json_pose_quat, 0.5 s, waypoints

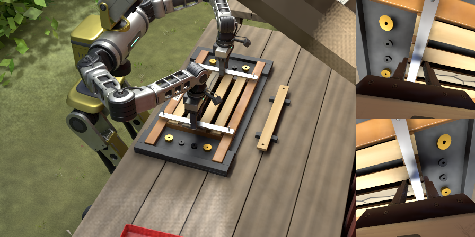R 422 -177 910, 0 0 -100, -1 -100 0, 42. L 422 162 910, 0 0 -100, 0 -100 0, 42. Base. Camera 864 -1477 2130, -27 70 -66, 93 36 -1
{"right": {"position": [0.422, -0.177, 0.910], "rotation": [0.001, 1.000, -0.004, -0.001], "gripper": 0.042}, "left": {"position": [0.422, 0.162, 0.910], "rotation": [0.001, -1.000, 0.001, 0.000], "gripper": 0.042}, "base": [0.000, 0.000, 0.000]}

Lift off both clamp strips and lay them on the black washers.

{"right": {"position": [0.422, -0.177, 0.908], "rotation": [0.000, 1.000, -0.004, -0.001], "gripper": 0.002}, "left": {"position": [0.422, 0.163, 0.908], "rotation": [0.000, -1.000, 0.002, -0.001], "gripper": 0.002}}
